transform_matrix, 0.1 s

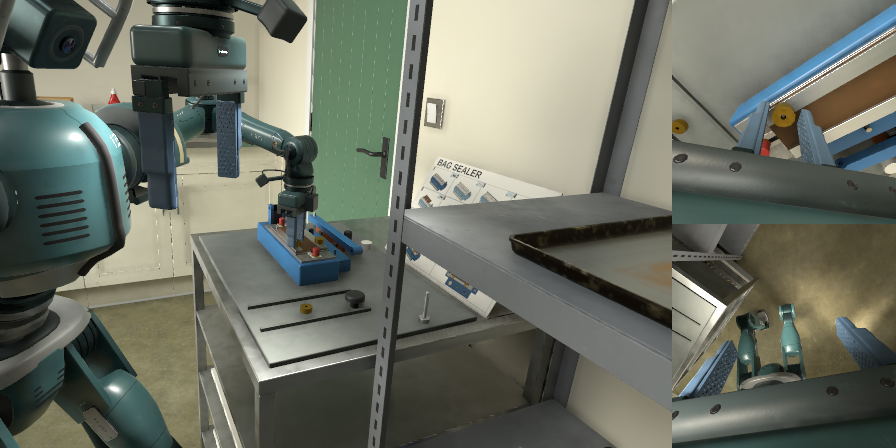R 379 -173 383, 0 0 -100, 0 -100 0, 110. L 295 435 102, -2 1 -100, 14 99 1, 33. Base. Camera 577 -549 481, -18 93 -31, 98 21 5
right matrix: 1.000 0.000 0.000 0.379 0.000 -1.000 0.000 -0.173 0.000 0.000 -1.000 0.383; gripper: 0.110
left matrix: -0.989 0.143 -0.023 0.295 0.143 0.990 0.014 0.435 0.025 0.011 -1.000 0.102; gripper: 0.033
base: 0.000 0.000 0.000

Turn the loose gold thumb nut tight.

left matrix: -0.979 -0.204 -0.022 0.295 -0.204 0.979 0.013 0.435 0.019 0.018 -1.000 0.102; gripper: 0.039
